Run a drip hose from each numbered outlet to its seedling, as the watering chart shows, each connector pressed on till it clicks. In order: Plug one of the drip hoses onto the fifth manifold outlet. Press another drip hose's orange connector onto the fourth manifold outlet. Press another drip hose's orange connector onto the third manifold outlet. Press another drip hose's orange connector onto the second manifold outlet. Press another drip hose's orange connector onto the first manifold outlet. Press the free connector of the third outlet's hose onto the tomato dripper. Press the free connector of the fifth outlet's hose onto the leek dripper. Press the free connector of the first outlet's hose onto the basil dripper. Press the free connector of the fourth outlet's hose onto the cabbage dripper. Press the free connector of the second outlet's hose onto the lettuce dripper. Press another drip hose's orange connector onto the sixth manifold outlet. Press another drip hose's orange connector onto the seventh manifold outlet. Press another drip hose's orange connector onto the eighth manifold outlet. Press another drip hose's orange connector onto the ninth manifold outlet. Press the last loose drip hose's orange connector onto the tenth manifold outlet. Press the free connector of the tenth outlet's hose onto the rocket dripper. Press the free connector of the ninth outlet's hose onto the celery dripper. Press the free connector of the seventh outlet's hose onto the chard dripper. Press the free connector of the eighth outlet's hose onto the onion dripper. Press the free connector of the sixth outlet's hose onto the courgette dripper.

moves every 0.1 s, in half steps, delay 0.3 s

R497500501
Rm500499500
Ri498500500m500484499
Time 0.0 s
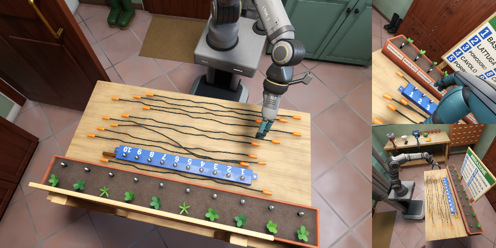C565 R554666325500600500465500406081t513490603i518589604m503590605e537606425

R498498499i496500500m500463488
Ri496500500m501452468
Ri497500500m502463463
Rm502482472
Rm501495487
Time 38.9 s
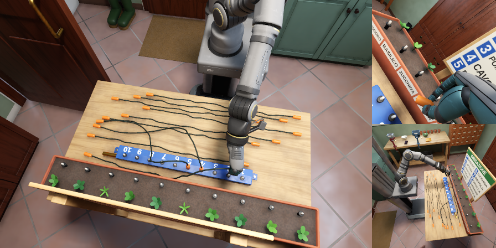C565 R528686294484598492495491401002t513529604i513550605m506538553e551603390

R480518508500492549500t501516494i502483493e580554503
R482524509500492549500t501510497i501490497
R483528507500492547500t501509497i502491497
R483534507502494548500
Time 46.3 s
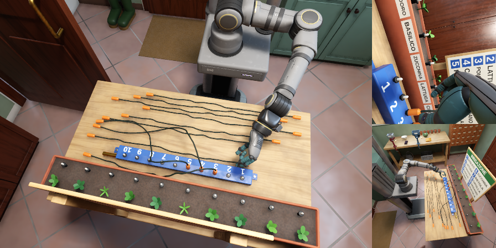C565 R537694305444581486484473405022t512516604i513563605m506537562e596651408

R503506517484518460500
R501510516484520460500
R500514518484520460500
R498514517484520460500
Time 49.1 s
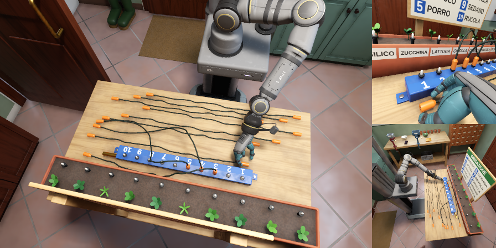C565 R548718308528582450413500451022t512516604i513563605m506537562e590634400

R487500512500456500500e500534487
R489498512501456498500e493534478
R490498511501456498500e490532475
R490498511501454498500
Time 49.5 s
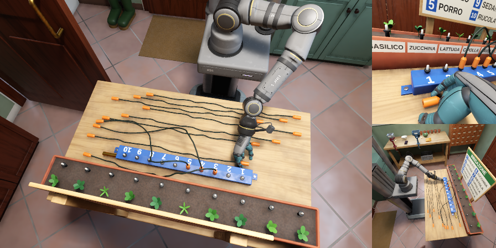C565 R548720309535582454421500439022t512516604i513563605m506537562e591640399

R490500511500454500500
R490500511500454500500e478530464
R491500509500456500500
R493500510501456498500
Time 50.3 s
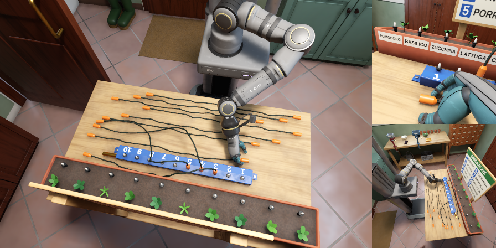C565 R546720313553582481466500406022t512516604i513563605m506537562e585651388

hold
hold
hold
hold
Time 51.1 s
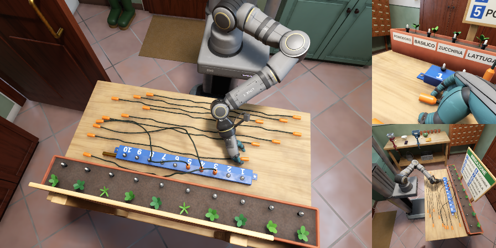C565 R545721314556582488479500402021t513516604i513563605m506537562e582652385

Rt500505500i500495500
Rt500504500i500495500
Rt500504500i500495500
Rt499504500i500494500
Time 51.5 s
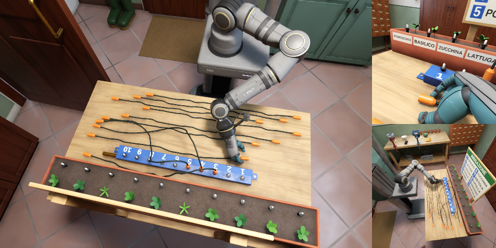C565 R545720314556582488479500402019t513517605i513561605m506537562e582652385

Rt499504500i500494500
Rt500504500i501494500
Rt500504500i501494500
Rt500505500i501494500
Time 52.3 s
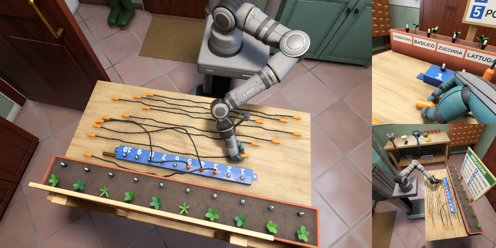C565 R545720314556582488478500402005t513526605i513550606m506537562e582652385

R497422492501494541500t502522491i503479490m500500497e534486547
R497430489501494546500m500500497e533496546
R495436488500492547500t504521492e526502538
R495444488500492547500t505521492m500500497e526510538
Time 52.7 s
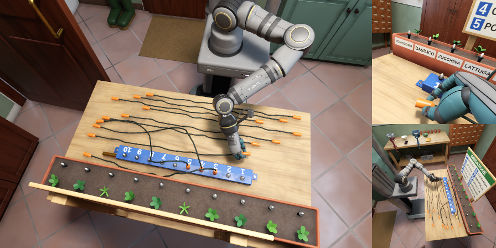C565 R545711314549587488480498402002t512527604i516548605m506537560e585648389

R495446488500492547500
R495450488500494547500
R494450486500494547500m500500498
R492454485500494547500e512524520
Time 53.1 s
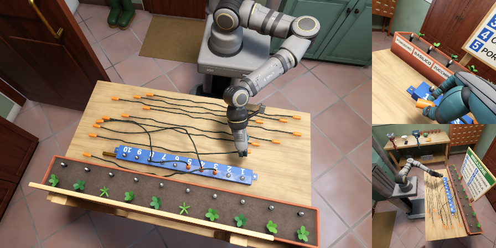C565 R544700312523597491486494401002t512528604i514548605m506537557e590648396

R491458482502492548500e507528513
R488462480502492548500e504534509
R485468477500492547500
R482478473500492547500
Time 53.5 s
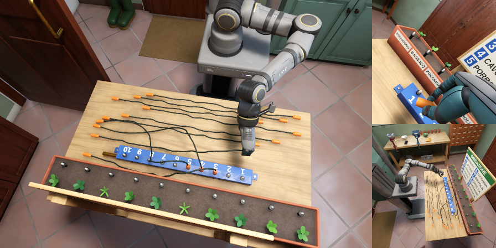C565 R542692310496600491492491401002t513527604i514548605m506537554e593651401

R478490468500492547500
R475502465500494547500
R474512464500494547500
R475522465500494547500e488546492
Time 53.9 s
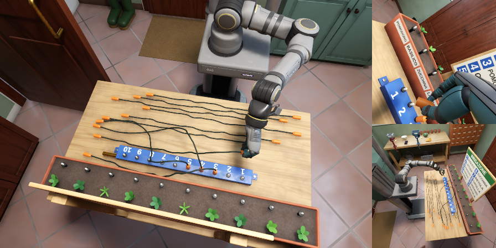C565 R539686306468594491499490400002t513527604i514548605m506537554e593656401

R478534468500492547500e493532496
R479544471500492547500e496524500
R481556477500492543500e496522503
R485568481501494538500e495526504
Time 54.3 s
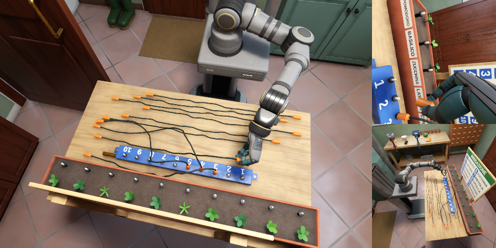C565 R534687300443582490505492400003t513527604i514548605m506537554e591664400

R490562488501494530500e496520503
R495540493
hold
hold
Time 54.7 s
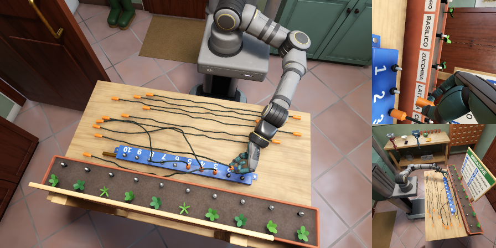C565 R530695296424564488511495401003t514527604i514548605m506537554e591668400

hold
hold
hold
hold
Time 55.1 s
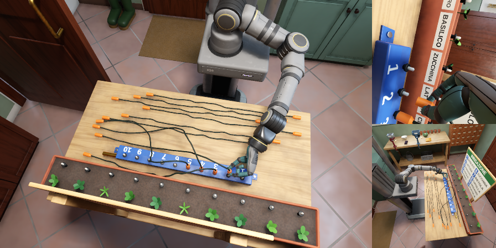C565 R530700295420558486513496401003t514527604i514548605m506537554e590670400

hold
hold
hold
hold
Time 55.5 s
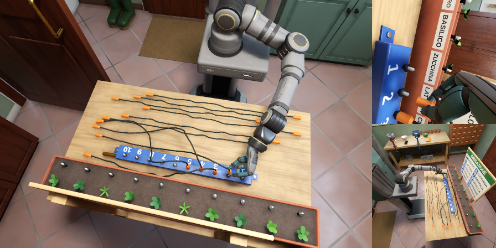C565 R530700295420558487513496401003t514527604i514548605m506537554e590670400

hold
hold
hold
hold
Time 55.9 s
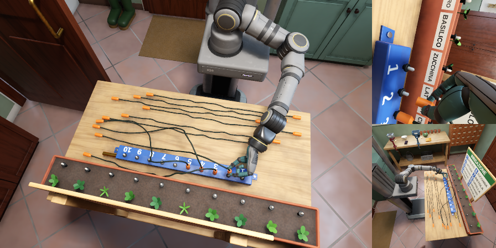C565 R530700295420558487513496401003t514527604i514548605m506537554e590670400

hold
hold
hold
hold
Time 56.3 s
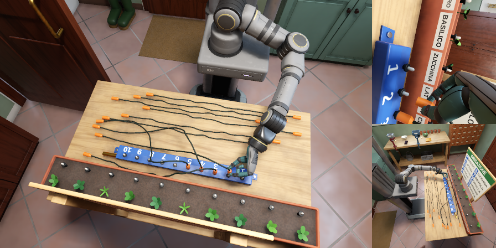C565 R530700295420558487513496401003t514527604i514548605m506537554e590670400

hold
hold
hold
hold
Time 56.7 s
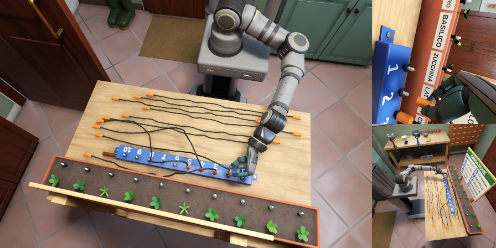C565 R530700295420558487513496401003t514527604i514548605m506537554e590670400

hold
hold
hold
hold
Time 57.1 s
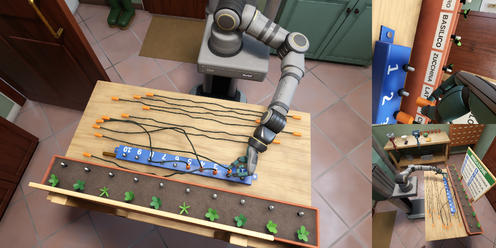C565 R530700295420558487513496401003t514527604i514548605m506537554e590670400

hold
hold
hold
hold
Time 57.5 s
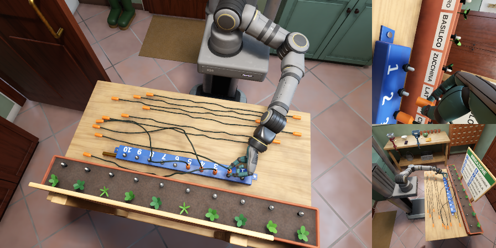C565 R530700295420558487513496401003t514527604i514548605m506537554e590670400

hold
hold
hold
hold
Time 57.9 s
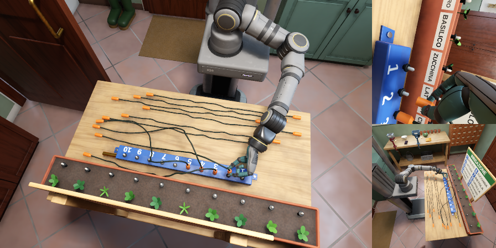C565 R530700295420558487513496401003t514527604i514548605m506537554e590670400

R501508498494502504500
R504518497488502505500e497530514
R504526497488500505500e498524513
R501526498e499512506
R497524501e499504502
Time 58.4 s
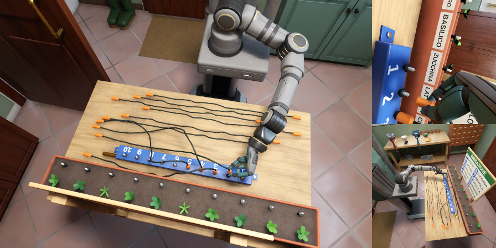C565 R530701295419557486513494401003t514527604i514548605m506537554e590670400

R497520501
Re500498500
R498506499
hold
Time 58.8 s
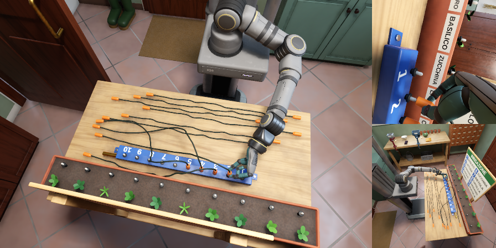C565 R531705295418555484513490401003t514527604i514548605m506537554e590674402

hold
hold
hold
hold
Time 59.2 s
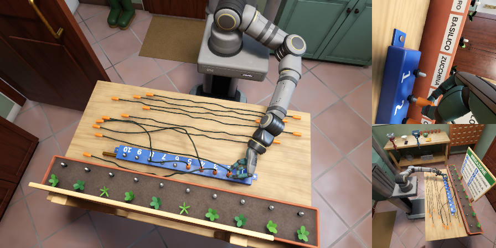C565 R531706294418555483513490401002t514527604i514548605m506537554e590674402

hold
hold
hold
hold
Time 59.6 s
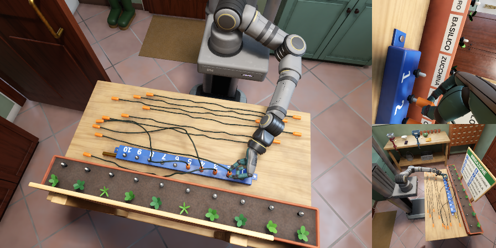C565 R531706294418555483513490401002t514527604i514548605m506537554e590673402

hold
R497504501498500499500
R498512504494500499500t503530486i505472485m500501499e501510507
R499522506487500498500t504532484i506470483e500520513
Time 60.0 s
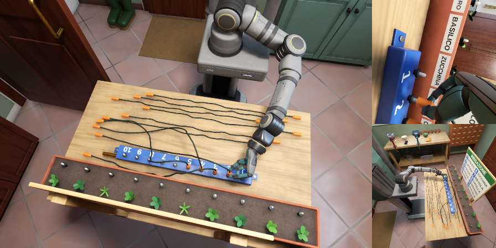C565 R531706294418555483513490401002t514527604i514548605m506537554e590673402

R498530508486500497500i506469482e498526517
R496536507487500498500e494530515
R495532504
Rt507529485i507466480
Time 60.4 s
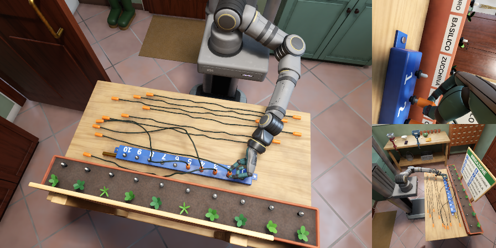C565 R531708295418554481513485402002t511529604i513549606m506538553e590675403

R496510500507502499500
R495500497516502499500
R495498497
R495500497
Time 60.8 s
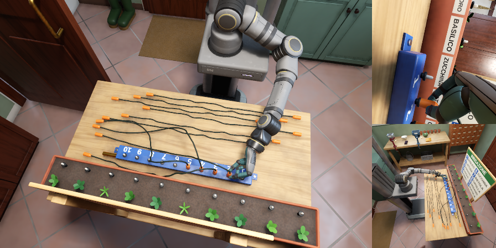C565 R531710295418553477514480403000t508532603i513550606m506538553e589678405

R496502500504500500500
hold
hold
hold
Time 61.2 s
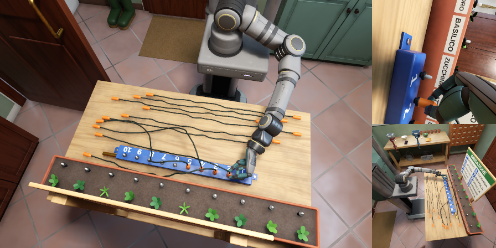C565 R531709295418555481513486402001t510531603i513550606m506538553e590675403

hold
Rt504523490i505473487
Rt501508497i501490497
Rt500499500i500501500
Rt500499500i500501500
Rt500498500i500502500
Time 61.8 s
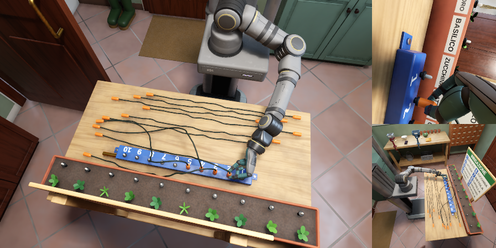C565 R531709295418555481513487402001t510530603i513550606m506538553e590674402

Rt501498500
R498500499t501494500i500505499m500500501
Rt502493501i500506499m500501503
Rt502496501i500504499m500499504
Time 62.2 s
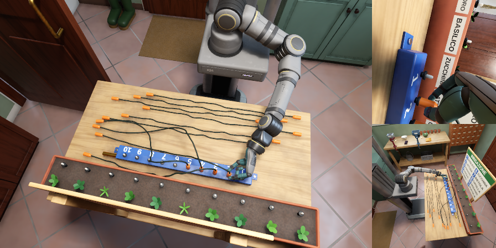C565 R531710295418555482513487402005t509528604i513553606m506538553e590674402

Rm500498507
Ri500499500
Rt501500500m500498504
Rm499500502
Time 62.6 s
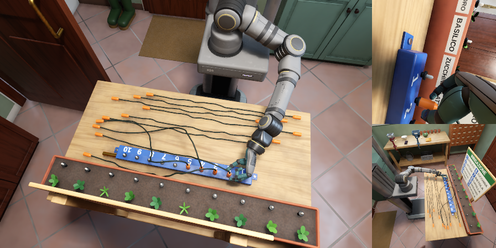C565 R531710295418555482513487402013t511522604i513558605m506538556e590674402

Rm499500502
R504496502
R522482505499500497500
R547464509501500494500
R562446514500502487500
R567434519500502478500m500501500
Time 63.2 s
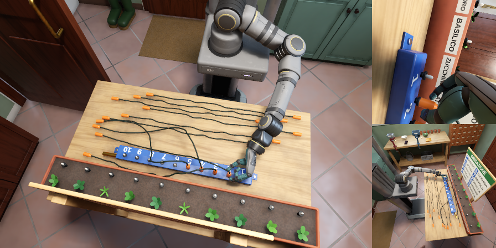C565 R531710295418555482513487402011t512522604i513557605m505536562e590674402

R557428525500504469500
R543428531502504461500
R529432535502506456500
R520438540501506454500
